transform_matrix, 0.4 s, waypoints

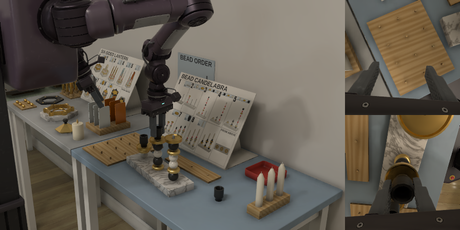R 415 -91 169, -1 0 -100, -98 -19 1, 31. L 393 247 197, 38 -23 -90, -51 -86 0, 70. Base. Camera -393 -1138 709, 60 72 -34, 77 -64 0
right matrix: 0.188 -0.982 -0.006 0.415 -0.982 -0.188 -0.001 -0.091 0.000 0.006 -1.000 0.169; gripper: 0.031
left matrix: 0.772 -0.509 0.381 0.393 -0.454 -0.861 -0.230 0.247 0.445 0.004 -0.895 0.197; gripper: 0.070
base: 0.000 0.000 0.000

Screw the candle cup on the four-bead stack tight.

right matrix: -0.631 -0.776 -0.005 0.416 -0.776 0.631 0.003 -0.092 0.001 0.006 -1.000 0.169; gripper: 0.021
left matrix: 0.772 -0.508 0.382 0.393 -0.454 -0.861 -0.228 0.247 0.445 0.003 -0.896 0.198
base: 0.001 0.000 0.000
